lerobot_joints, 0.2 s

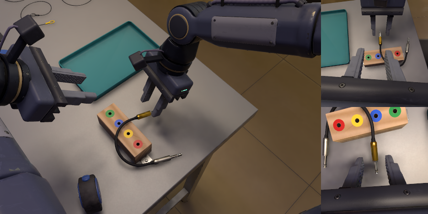R joints -37 54 -24 73 24 57 99, 542 65 919, 0 36 -93, 100 0 0, 36. L joints 5 34 -7 64 29 87 71, 560 199 1068, 2 -71 -71, -100 5 -8, 34. Torso joints 477. Camera 251 262 1499, 41 -31 -86, -55 -83 4
{"right_j1.pos": -36.9, "right_j2.pos": 54.1, "right_j3.pos": -23.8, "right_j4.pos": 72.9, "right_j5.pos": 24.1, "right_j6.pos": 57.1, "right_j7.pos": 98.8, "right_grip.pos": 33, "left_j1.pos": 4.7, "left_j2.pos": 34.0, "left_j3.pos": -7.4, "left_j4.pos": 63.7, "left_j5.pos": 29.0, "left_j6.pos": 86.7, "left_j7.pos": 71.1, "left_grip.pos": 31, "t1.pos": 477.0}

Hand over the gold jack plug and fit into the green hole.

{"right_j1.pos": -35.2, "right_j2.pos": 56.6, "right_j3.pos": -21.8, "right_j4.pos": 73.7, "right_j5.pos": 26.0, "right_j6.pos": 53.3, "right_j7.pos": 96.8, "right_grip.pos": 33, "left_j1.pos": 4.7, "left_j2.pos": 34.0, "left_j3.pos": -7.4, "left_j4.pos": 63.7, "left_j5.pos": 29.0, "left_j6.pos": 86.7, "left_j7.pos": 71.1, "left_grip.pos": 31, "t1.pos": 477.1}
